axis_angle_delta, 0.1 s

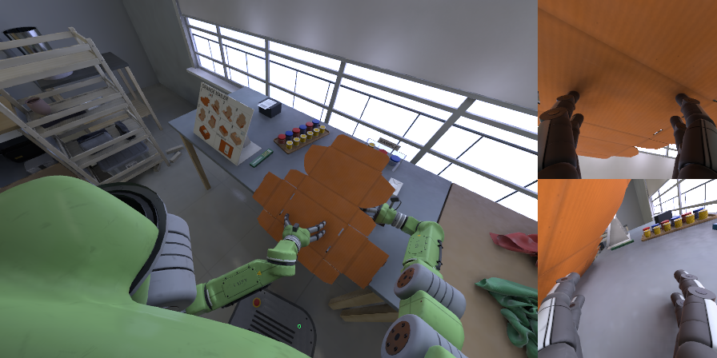R 615 -138 833, 25 95 -17, 89 -30 -33, 126, tips 18 -74 147, 18 74 147, -18 74 147, -18 -74 147. L 435 27 818, 82 -10 -57, -6 96 -26, 126, tips 19 75 146, 18 -75 146, -18 -74 147, -18 74 147. Base. Camera 99 31 1492, 56 26 -78, 41 -91 0

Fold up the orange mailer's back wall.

right position: 0.4 -0.2 0.2; rotation: -0.25 -0.97 0.01 3.3; thumb: 0.0 0.1 0.0; index: 0.0 0.0 0.0; middle: 0.0 0.0 0.0; ring: 0.0 0.0 0.0
left position: 0.3 -0.3 -0.9; rotation: 0.72 0.32 0.62 4.7; gripper: 11.8; thumb: 0.3 -0.9 0.3; index: 0.0 0.5 0.2
base: 0.0 0.0 0.0
